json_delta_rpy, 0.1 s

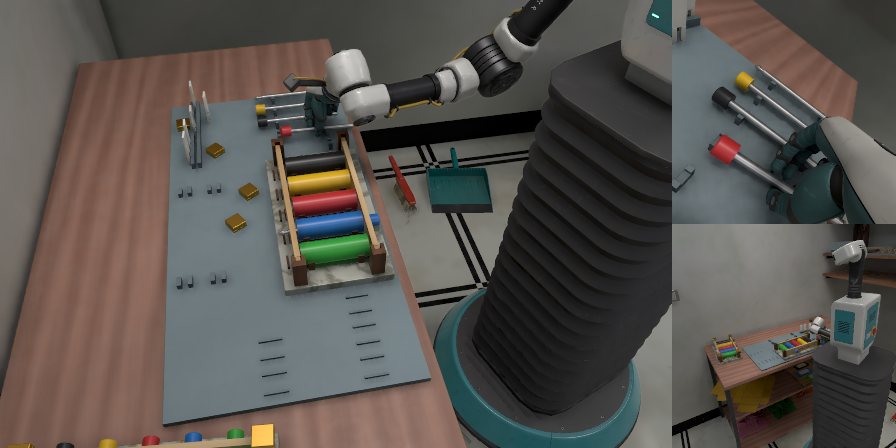R 413 -481 856, 12 -3 -99, -23 -97 0, 16, tips 15 31 125, 24 62 125, 6 62 126, -10 40 66, -21 39 60. Base. Camera 873 416 1621, -34 -59 -73, -86 50 -1

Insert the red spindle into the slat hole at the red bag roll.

{"arm": {"grip": 0.05, "middle": {"middle_x": 0.0, "middle_y": -1.0, "middle_z": 0.1}}}
